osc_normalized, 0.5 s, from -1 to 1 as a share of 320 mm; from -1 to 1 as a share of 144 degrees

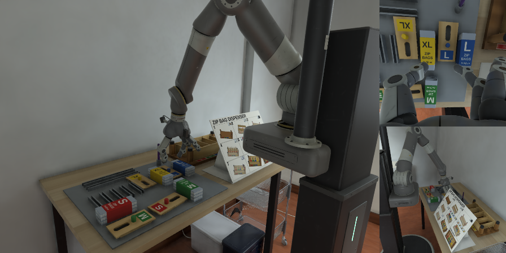R 456 264 122, 23 -1 -97, 17 -98 5, 60, tips 0 -47 176, 30 119 162, 0 37 178, -30 124 157. Base. Camera -404 749 493, 81 -54 -24, -55 -84 2

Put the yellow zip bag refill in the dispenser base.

[-0.078, 0.114, -0.074, 0.006, -0.009, 0.001, 0.33, 0.000, 0.008, -0.001, 0.000, 0.000, 0.000, 0.000, -0.002, 0.000, 0.000, 0.005, -0.001, 0.000, 0.000, 0.000]
